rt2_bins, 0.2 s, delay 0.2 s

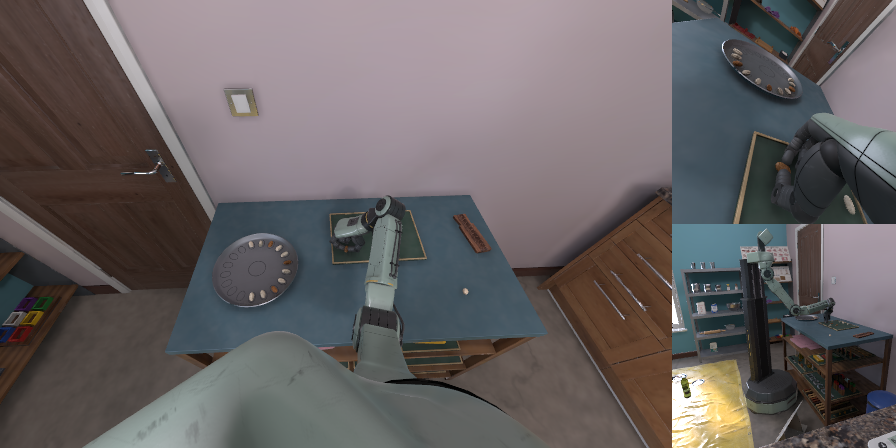R 414 476 828, 0 0 -100, -60 80 0, 0, tips 22 41 128, 25 69 130, 8 52 86, -13 48 76. Base. Camera 75 64 1602, 37 53 -76, 82 -58 0

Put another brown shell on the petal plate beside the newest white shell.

0 128 128 142 128 128 128 255 128 128 128 128 128 128 128 128 126 128 128 126 128 128 128
